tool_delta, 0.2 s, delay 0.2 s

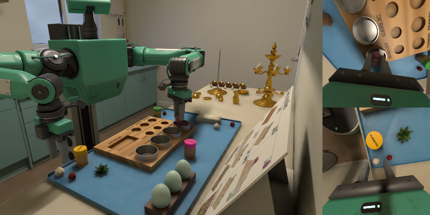R -307 336 557, 0 100 1, 86 1 -51, 42. L 71 321 843, 0 100 1, -49 0 87, 25. Camera 401, 0 32 95, 100 1 0

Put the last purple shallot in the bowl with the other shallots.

R499499509500500500500 L500500501500500500495
